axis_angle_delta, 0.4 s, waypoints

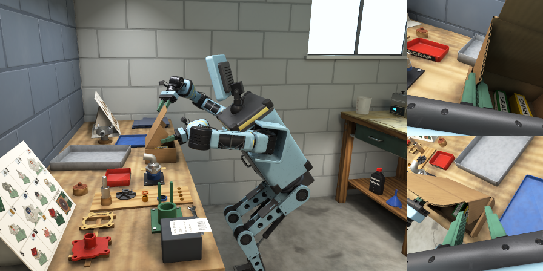R 541 -232 235, 49 50 -71, 64 -76 -10, 36. L 553 26 118, 97 4 -26, 5 -100 4, 2. Base. Camera 645 1644 578, -18 -95 -26, -98 18 1

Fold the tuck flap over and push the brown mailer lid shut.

right position: 3.3 1.3 2.1; rotation: -0.05 0.33 0.94 17.4; gripper: 4.5
left position: 0.0 0.0 -0.2; rotation: 0.30 0.94 0.15 0.6; gripper: 0.0
base: 0.0 0.0 0.0
